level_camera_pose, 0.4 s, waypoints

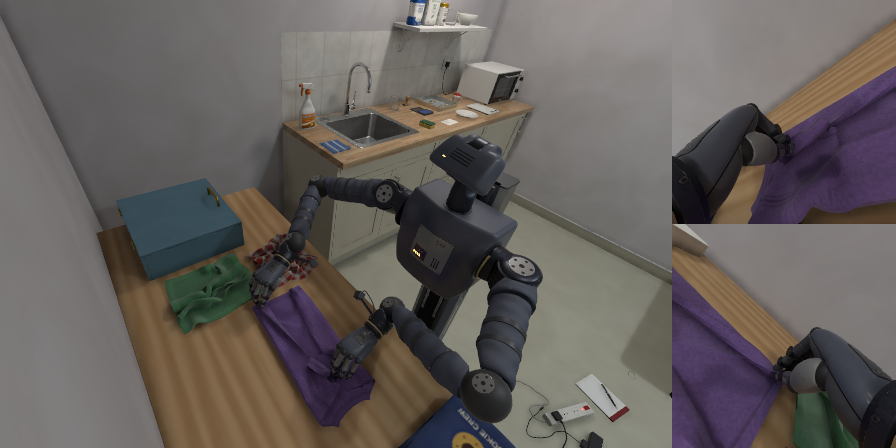R -163 851 643, -27 86 -43, -46 -50 -74, 0, tips 14 42 124, 22 52 126, 3 51 127, -12 47 122, -27 49 109. L 72 844 436, -37 87 -33, 65 50 58, 0, tips 14 -44 125, 21 -49 125, 5 -52 127, -13 -47 122, -27 -49 109. Base. Camera 1690, 5 62 78, 100 -9 0
R459713411473586457454450426000t500500500i500500500m500500500r500500500l500500500 L518711359463587467565550558000t500500500i500500500m500500500r500500500l500500500 B500500500

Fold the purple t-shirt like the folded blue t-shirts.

R459713411475587458455451425000t508542473i496475487m503484491 L519711359t507455473i497524488m500516491
